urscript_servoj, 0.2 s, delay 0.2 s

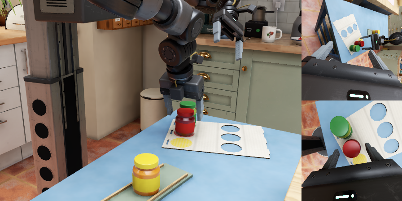R joints 77 36 -106 114 -52 -16 77, 429 -142 68, 3 34 -94, 99 -10 0, 80. L joints 62 42 -62 114 -61 -5 123, 503 94 224, 16 -71 -69, -53 -65 55, 110. Torso joints 805. Base. Camera 655 -999 396, -34 89 -31, 93 36 1
servoj([1.3384, 0.6294, -1.8432, 1.9983, -0.9130, -0.2738, 1.3354]) # right
rq_move(68) # right
servoj([1.0838, 0.7264, -1.0757, 1.9977, -1.0571, -0.0856, 2.1479]) # left
rq_move(0) # left
set_torso([0.805])
set_base([0.000, 0.000, 0.0000])

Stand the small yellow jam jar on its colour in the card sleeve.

servoj([1.4854, 0.8143, -1.8266, 2.1183, -0.9812, -0.1391, 1.3244]) # right
servoj([1.0830, 0.7248, -1.0766, 1.9967, -1.0565, -0.0872, 2.1474]) # left
set_base([0.000, 0.000, 0.0006])
